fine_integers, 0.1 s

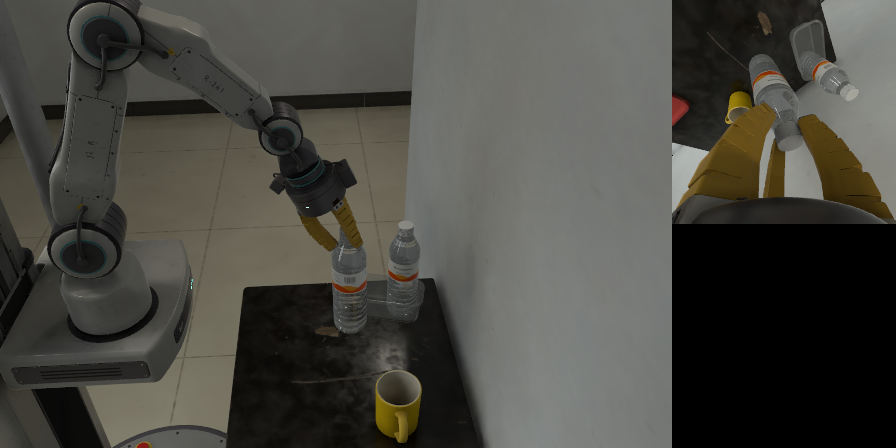R 471 53 1065, 40 5 -91, 34 92 20, 32. Camera 426 -763 1695, 3 81 -59, 100 -5 -2
47102,5254,106490,5288,26851,1823,3245

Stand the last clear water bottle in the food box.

48847,10699,106473,3763,27166,2127,161
